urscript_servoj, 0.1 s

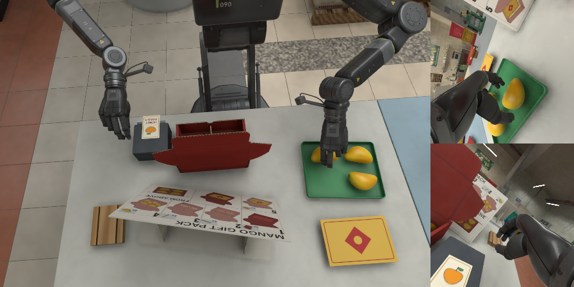R joints 36 97 -69 132 -27 -39 114, 417 -380 162, 57 0 -82, 82 0 57, 13, tips 15 33 124, 24 61 126, 6 61 125, -10 41 66, -21 39 60. L joints 57 56 -75 112 28 -66 37, 494 267 58, 13 35 -93, -93 36 0, 71, tips 15 -4 124, 24 -89 126, 7 -90 125, -10 -41 66, -22 -39 60. Torso joints 311. Base. Camera 799 -111 894, -40 0 -92, 8 100 -3
servoj([0.6326, 1.7006, -1.2035, 2.3002, -0.4674, -0.6788, 1.9942]) # right
rq_move(221) # right
set_thumb([0.015, 0.033, 0.124]) # right
set_index([0.024, 0.061, 0.126]) # right
set_middle([0.006, 0.061, 0.125]) # right
set_ring([-0.010, 0.041, 0.066]) # right
set_little([-0.021, 0.039, 0.060]) # right
servoj([0.9981, 0.9702, -1.3027, 1.9473, 0.4876, -1.1557, 0.6390]) # left
rq_move(67) # left
set_thumb([0.015, -0.004, 0.124]) # left
set_index([0.024, -0.089, 0.126]) # left
set_middle([0.007, -0.090, 0.125]) # left
set_ring([-0.010, -0.041, 0.066]) # left
set_little([-0.022, -0.039, 0.060]) # left
set_torso([0.311])
set_base([0.000, 0.000, 0.0000])

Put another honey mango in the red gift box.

set_index([0.024, 0.062, 0.126]) # right
set_middle([0.006, 0.060, 0.125]) # right
servoj([0.9705, 0.9604, -1.3094, 1.9253, 0.4534, -1.1303, 0.6516]) # left
rq_move(66) # left
set_index([0.024, -0.090, 0.126]) # left
set_ring([-0.010, -0.041, 0.065]) # left
set_little([-0.021, -0.039, 0.059]) # left
set_base([0.000, 0.000, 0.0001])
